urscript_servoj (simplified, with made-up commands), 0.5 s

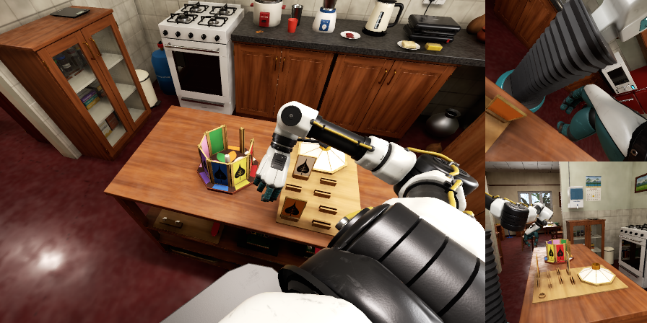R joints -3 64 121 106 -96 -102, 287 -306 999, 14 16 -98, -66 75 3, 23, tips 15 28 124, 23 66 125, 6 65 126, -10 40 66, -21 39 59. Torso joints 444. Base. Head -35 50. Camera 53 -50 1542, 52 -37 -77, -58 -82 0
servoj([-0.0559, 1.1214, 2.1054, 1.8554, -1.6829, -1.7754])
rq_move(195)
set_thumb([0.015, 0.028, 0.124])
set_index([0.023, 0.066, 0.125])
set_middle([0.006, 0.065, 0.126])
set_ring([-0.010, 0.040, 0.066])
set_little([-0.021, 0.039, 0.059])
set_torso([0.444])
set_base([0.000, 0.000, 0.0000])
set_head([-0.6151, 0.8735])

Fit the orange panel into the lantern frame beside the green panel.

servoj([-0.1032, 1.1836, 2.1396, 1.9282, -1.7164, -1.8779])
set_thumb([0.015, 0.027, 0.124])
set_ring([-0.010, 0.041, 0.065])
set_little([-0.021, 0.040, 0.059])
set_base([0.000, 0.000, 0.0002])
